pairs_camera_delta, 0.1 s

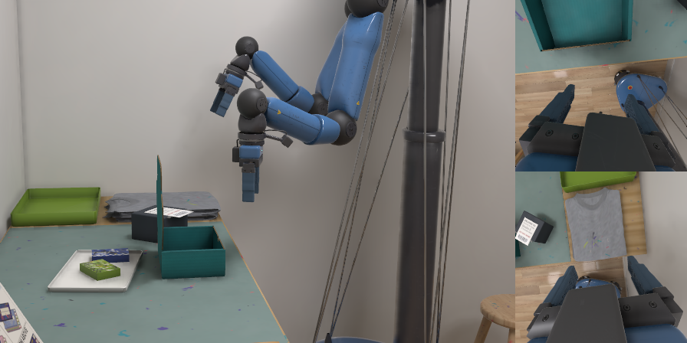R -129 -198 2247, -42 90 6, -24 -17 96, 94. L -17 53 1728, -2 98 18, 11 -17 98, 94. Base. Camera 527, 2 -98 -18

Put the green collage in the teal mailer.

R: position x=-1 y=+1 z=-1 rotation rx=+0.1 ry=+0.0 rz=-0.1 | L: position x=-1 y=+1 z=-1 rotation rx=+0.1 ry=+0.0 rz=-0.1 | base forward=+18 left=+8 turn_left=+3.0
